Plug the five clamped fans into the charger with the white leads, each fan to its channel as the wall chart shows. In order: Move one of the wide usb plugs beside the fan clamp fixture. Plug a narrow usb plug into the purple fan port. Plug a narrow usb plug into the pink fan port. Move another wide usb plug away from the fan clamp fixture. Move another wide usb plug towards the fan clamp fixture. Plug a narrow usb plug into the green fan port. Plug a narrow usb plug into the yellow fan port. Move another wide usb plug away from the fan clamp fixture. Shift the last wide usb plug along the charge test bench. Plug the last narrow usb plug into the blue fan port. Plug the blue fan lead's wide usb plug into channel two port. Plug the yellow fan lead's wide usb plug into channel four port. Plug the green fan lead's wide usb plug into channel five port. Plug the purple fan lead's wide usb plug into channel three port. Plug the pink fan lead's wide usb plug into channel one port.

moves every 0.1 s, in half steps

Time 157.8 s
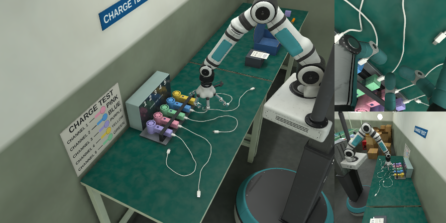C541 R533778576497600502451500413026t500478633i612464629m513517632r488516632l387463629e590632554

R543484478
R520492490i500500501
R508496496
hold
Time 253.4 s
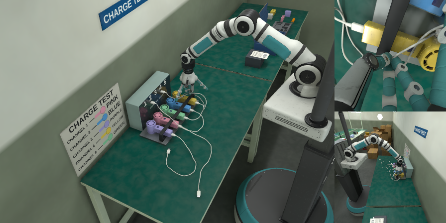C541 R511784618500600500459500591000t500492648i602467638m506503650r495503650l397467638e578657576

R495470496500504500500i494502504
R494468498500506500500t500515491i495502503m488489492l502501501
R492464499500506500500i494502504m488488492r511489492
R490462499500506500500
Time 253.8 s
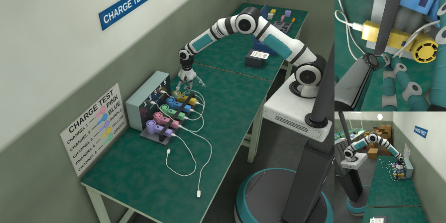C541 R509777618500600500462500592000t500491648i596469642m506503650r495503650l401468640e579655574

R490466497i496501502l504501502
R489466496500504500500t500516490i499501501r511489492l505501503
R486466498499504502500i499500500m488488491l505502503
R484466499499504502500i499500500l505501502
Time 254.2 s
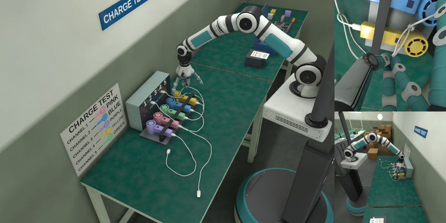C541 R506770617500600500465500594000t500491648i593470644m506502649r495502649l405469643e580653573

R484468499i500500499
R486472498500502500500i498501501m488489492l503501501
R489476496500502500500i497501501l503501501
R496486499
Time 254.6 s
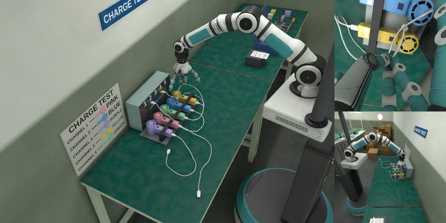C541 R502765617500600500466500594000t500492648i590471645m506502650r495502649l410470644e579652572

Rl502501501
hold
hold
hold
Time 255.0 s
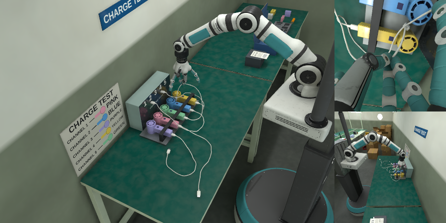C541 R502765617500600500466500594000t500492648i589471645m506502650r495502649l411471645e579652572

hold
R497486501
R492474504
R490468505
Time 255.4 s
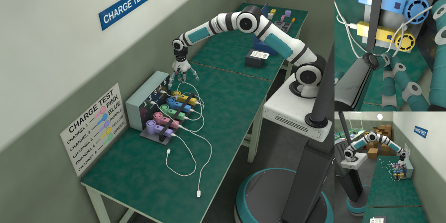C541 R501762618500600500466500594000t500492648i589471645m506502650r495502649l411471645e579652571

R492470506
R492468506
R494468505500502500500
R498464506
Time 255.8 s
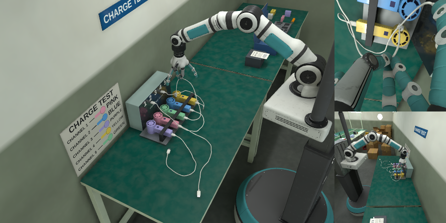C541 R499756619500600500467500594000t500492648i589471645m506502650r495502649l411471645e580652571

R502460507500504500500
R507458511500506500500
R513462512500506500500
R527472519498510499500
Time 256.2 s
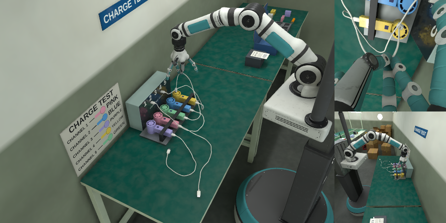C541 R500748621500600500471500596000t500492648i589471645m506502650r495502649l411471645e582649571

R540482525500514500500
R547490530500516500500
R551496531500516500500
R551498531500516500500
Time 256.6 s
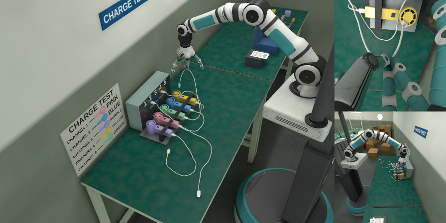C541 R510746627500600500482500598000t500492648i589471645m506502650r495502649l411471645e587645573

R551498531500516500500
R542496526500514500500
R534498519500512500500
R520498510
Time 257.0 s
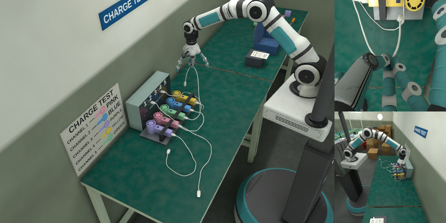C541 R518746632500600500492500600000t500492648i589471645m506502650r495502649l411471645e591642575

hold
hold
hold
hold
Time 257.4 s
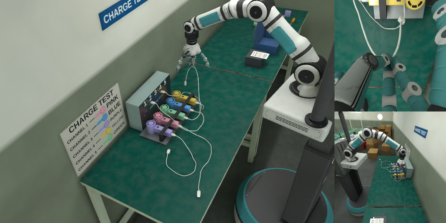C541 R518746632500600500492500600000t500492648i589471645m506502650r495502649l411471645e591641575

hold
hold
hold
R518504504500516500500
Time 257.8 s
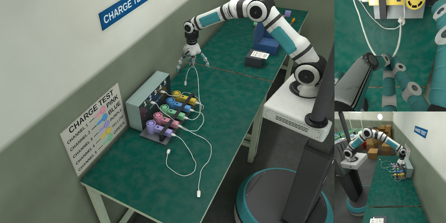C541 R518746632500600500493500600000t500492648i589471645m506502650r495502649l411471645e591641575

R536514505500532500500
R554522509500550500500
R566528510500564500500
R574532511500572500500
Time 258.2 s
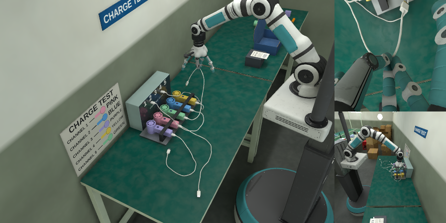C541 R529752634500600500533500594000t500492648i589471645m506502650r495502649l411471645e595639576

R575534509500574500500
R571536508500572500500r511489492
R565540506500570500500
R556546501500564500500
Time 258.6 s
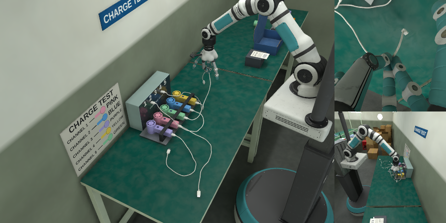C541 R544761636500600500576500565000t500492648i589471645m506502650r495502649l411471645e600636577

R551548497500558500500
R546552494500554500500
R542554492500550500500
R537552489500540500500
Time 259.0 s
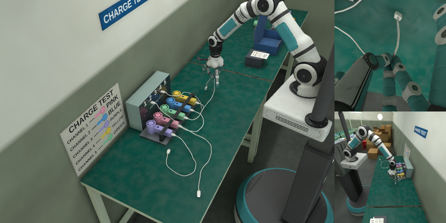C541 R553772634500600499595500531000t500492648i589471645m506502650r496502649l411471645e601637580

R532546485502528501500
R529540482502518501500
R528538477500510500500
R528538477500506500500
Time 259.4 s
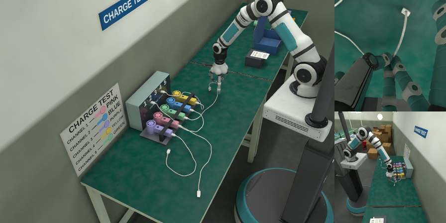C541 R558781630500600500598500519000t500492648i589471645m506502650r496502649l411471645e601639582

R526538477500506500500
R524536478500506500500
R522536478500506500500
R522536478500506500500
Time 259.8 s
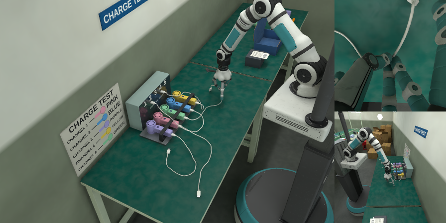C541 R563790626500600500599500514000t500492648i589471645m506502650r496502649l411471645e600641584

R519536479500504500500
R519534479500504500500
R517532478500506500500
R517526478500506500500
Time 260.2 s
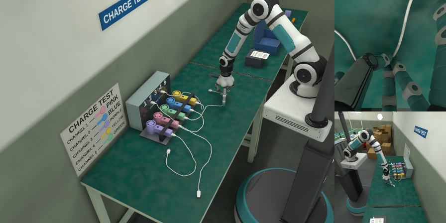C541 R567797621501600500599499511000t500492648i589471645m506502650r496502649l411471645e598644585

R515522480500506500500
R512518481501506503500
R512518481499506502500
R508510488500504500500
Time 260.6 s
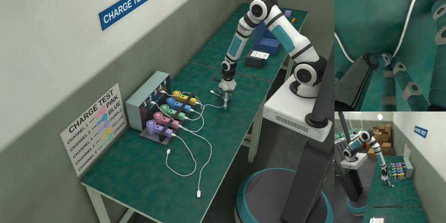C541 R569801617500600500600500506000t500492648i589471645m506502650r496502649l411471645e597645586

hold
hold
hold
Rt500513492i502499499m489491494r509492494l498499499
Rt500500496i510497494m498503498r501503498l490497494
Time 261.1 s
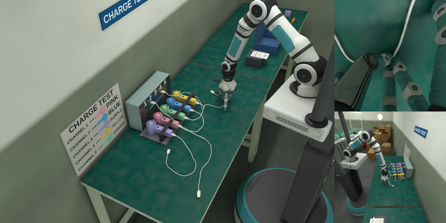C541 R569801617500600500600500506000t500491648i590471644m506502650r496502649l410471645e597646586

Rt500485499i516495490m507516499r491517499l480494488
Rt500480500i519494488m511521497r488521497l483494489
Rt500480501i516495489m511520497r487521497l488496491
Rt500491500m507512499r492512499l493497493
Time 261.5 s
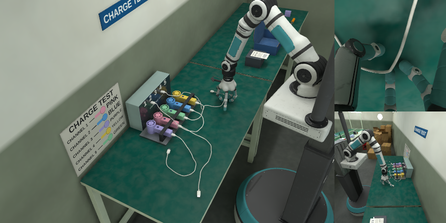C541 R569801617500600500600500506038t500471647i611464631m516520647r485521646l392465633e597646586

hold
Rr499501500l496499497
R503494499l498500499
R503488499
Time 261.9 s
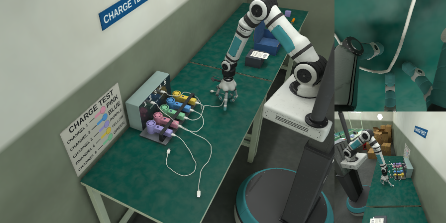C541 R569801617500600500600500506042t500470647i612464630m517523647r483524646l386463628e597645586

R502478501
R502468501
R502460501
R503458499
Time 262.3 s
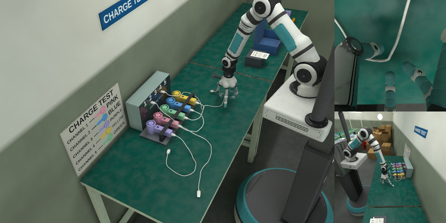C541 R569794617500600500600500506042t500470647i612464630m517523647r483524646l387464629e599641583

R502466501
hold
R503496499
hold
hold
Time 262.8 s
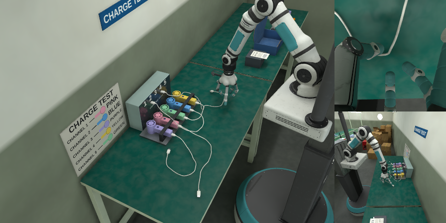C541 R569791617500600500600500506042t500470647i612464630m517523647r483524646l387464629e601638581

R496480507500496500500
R489462515500486500500
R486464517498460499500
R485480514496434499500
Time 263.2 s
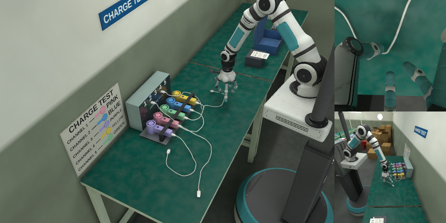C541 R567786619500600500598500520042t500470647i612464630m517523647r483524646l387464629e603636580

R483490515496418499500
R483496514496414499500
R484498510496412499500
R484498510496412501500
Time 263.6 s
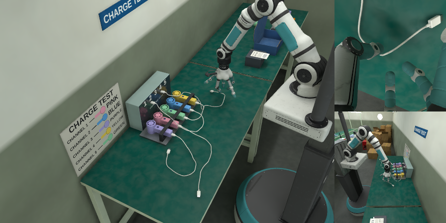C541 R563785622502600497568500574042t500470647i612464630m517523647r483524646l387464629e601638581

R484498510496412501500
R484500510494412500500
R482500511493412502500
R484500512492412504500
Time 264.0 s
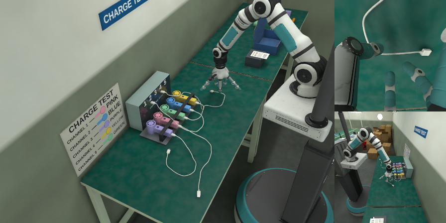C541 R559785625504600495509505599042t500470647i612464630m517523647r483524646l387464629e599641582

R483500514492412504500
R481504515493414502500
R478508518495428503500
R476514522497446503500
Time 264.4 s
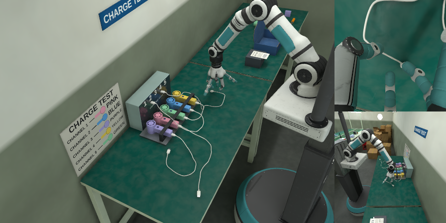C541 R555786628506600493451509586042t500470647i612464630m517523647r483524646l387464629e596645584

R480518525497470501500
R483520522
R492512512
R499502504
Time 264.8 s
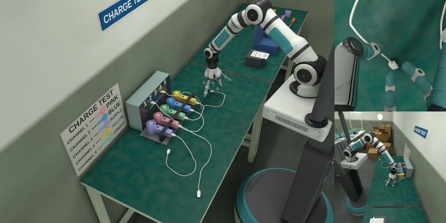C541 R551790632507599492439511579042t500470647i612464630m517523647r483524646l387464629e593651587

R502498501501500503500
hold
hold
R503500503495504496500t500498500m502502500r499501500
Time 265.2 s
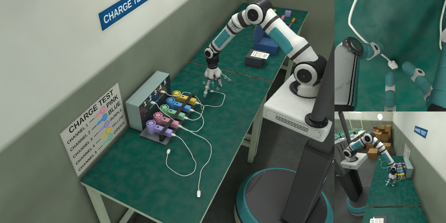C541 R551790632506600492439509579042t500470647i612464630m517523647r483524646l387464629e593651587

R504504508488506492500r499502500
R503510516480508485500
R504516520473512481500
R506518521471512480500
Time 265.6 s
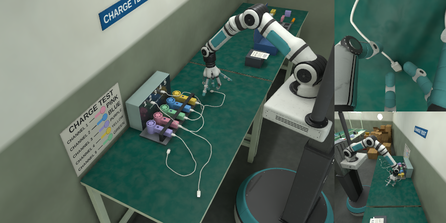C541 R551792635515596478446526580047t500469647i612464630m519525647r482525646l387464629e591661593

R507518519474510483500
R505516512481508488500
R504516508488504492500
R503516503494502498500
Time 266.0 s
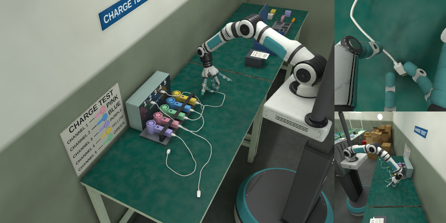C541 R552796637522590463454543578047t500469647i612464630m519525647r482526646l387464629e589675599

R502516501
R502516501
R502516501
R502510501
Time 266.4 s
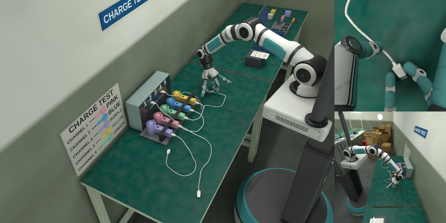C541 R552799637522590462454544577047t500469647i612464630m519525647r482526646l387464629e589679600

hold
hold
hold
R504498495500504500500t500501500m499499500
R505498491500508500500t500505498i500500499m497496498r502496499l501500501
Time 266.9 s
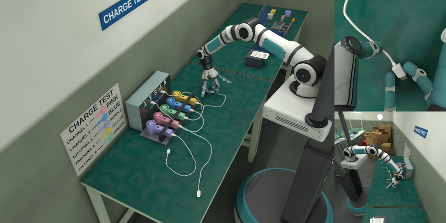C541 R552800637522590462455544578047t500469647i612464630m519525647r482526646l387464629e589679600

R504498493t500501500i501500499m499499500r500499500l500499500
Rt500503499m498497499r502498499l501500500
Rt500508497i499500500m495494497r504494497l503501502
Rt500501500i502499497m499499500r501500500l499500499
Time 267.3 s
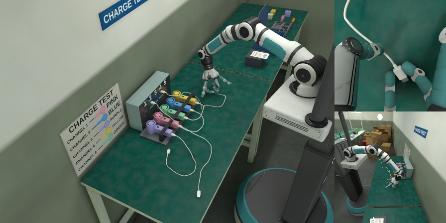C541 R552800636521590461457544579038t500473645i610465632m516521645r484523645l390464632e589678600

Rt500497501i504499496m502502501r499501501l498499498
Ri504499496m503505502r498503502l498499498
Rt500497501m502503501l496499496
Ri504498496
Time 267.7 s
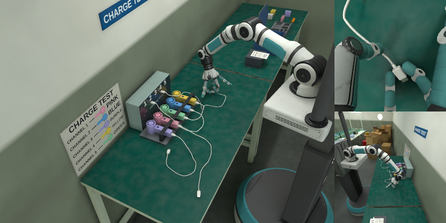C541 R552800636521590461457544579042t500471646i609465633m517524646r483524646l391464633e589678600

R503498499498500499500t500497500i504498496m502502500r498502500l496499496
R502498501497500497500l497499498
R500498500495500496500t500498500i504499496m501502500r499502500
R500498500493500496500l496499496
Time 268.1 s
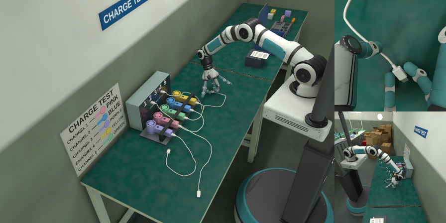C541 R552800636522589459458546578047t500468646i610464632m519525646r481525646l390464632e589680600

R502500501494500498500
R502502501l498499498
hold
hold
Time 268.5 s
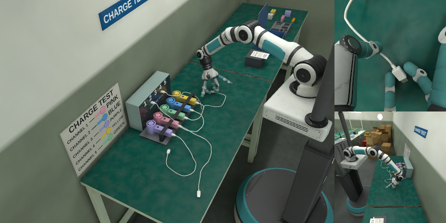C541 R552800637523587457458549577047t500468646i610464632m519525646r481525646l387463629e589682601

Ri503499497m499500501r501500501
R503502499t500504501m497497501r503497501
Rt500508500m495494500r505494500
Rt500510500m497496500r503496500
Rt500505500m497496500r503496500
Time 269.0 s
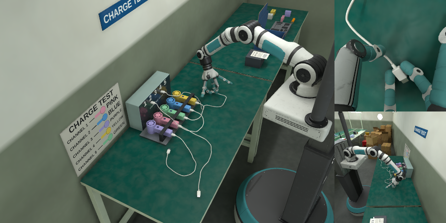C541 R552800637523587457458549577034t500476647i610464632m515520647r485520647l387463629e589683601

Rt500501500m499499500r501499500l501500501
Rt500504498i501500499m496496498r504496498l503501503
Rt500506498i497501502m496495498r504495498l506502505
Rt500505498i495501504m496496498l506502505
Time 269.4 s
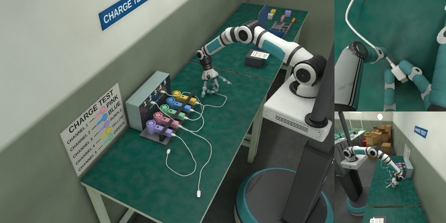C541 R552800637523587457458549577027t500480645i607465635m514517646r486517646l391464632e589683601

Ri496501504l506502505
Rt500502499i498501502m496498498r504497498l506502505
Rl506502505
Ri499501501m496498499l506502504
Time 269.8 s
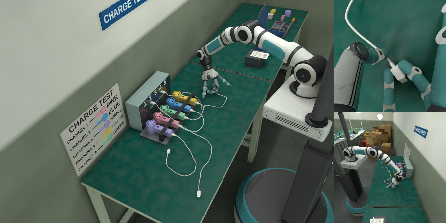C541 R552800637523587457458549577024t500482645i603467638m514516645r486516646l398466638e589683601

Ri499500501l505502504
Rl504502503
Rl504502502
Rt500496503i510497492m498502501r502502501l487496489
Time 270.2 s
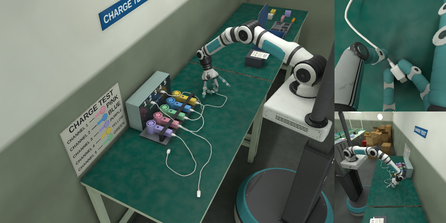C541 R552800637523587457458549577024t500482645i602467639m514515646r485515646l403469641e589683601

Rt500495503m498503501r503503501
R503486499502500501500l488496491
R503472497506500502500t500499500i505498495m497502500l494498495
R501466496509498505500r504501500
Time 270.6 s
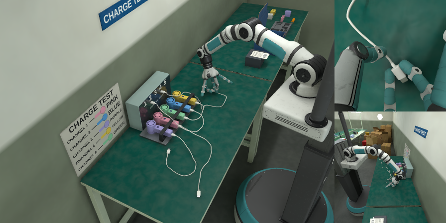C541 R552797636522589459458546578030t500478647i612464630m514518648r486518647l388464630e589679600

R502464494514496509500m496501499
R501460492523494514500m496500499r504500499
R499452489532492518500r505499498
R500452487533490521500m495499498r505498498
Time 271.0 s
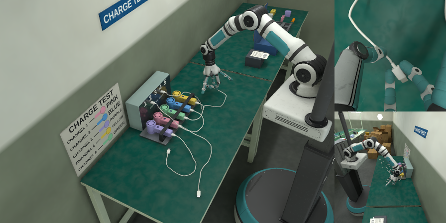C541 R552789635514597478450526582030t500478647i613463629m514519648r486519648l387464629e592661594

R499456489531490520500
R501470492523492514500m495498498r505498498
R499482496514494509500m495498498r506498498
R501492498
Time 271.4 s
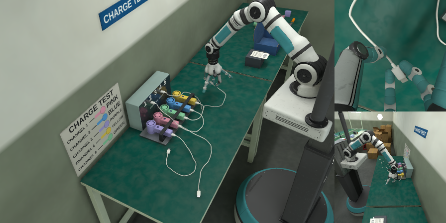C541 R551783634505600493443509582029t500478647i613463629m514518647r486518647l387464629e595648587

Rm494498498r506498498
hold
Rm493498498r506498497
R499498497502500501500t500502500m496499499r504498498
